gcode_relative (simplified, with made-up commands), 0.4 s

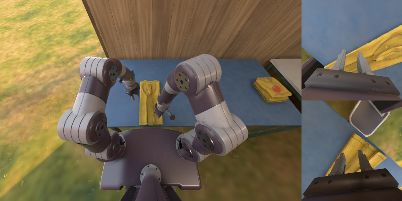R 284 -67 75, 2 3 -100, -75 67 1, 40. L 422 121 93, -3 -5 -100, 76 -65 1, 36. Base. Head 0 60. Camera 8 0 750, 50 0 -87, 0 -100 0

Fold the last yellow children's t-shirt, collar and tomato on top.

T1 G91 G1 X-6.3 Y-1.6 Z-1.3 A1.1 B-0.4 C11.4 S40.0
T2 G91 G1 X-48.5 Y-1.2 Z-2.4 A-1.0 B0.5 C11.9 S35.9
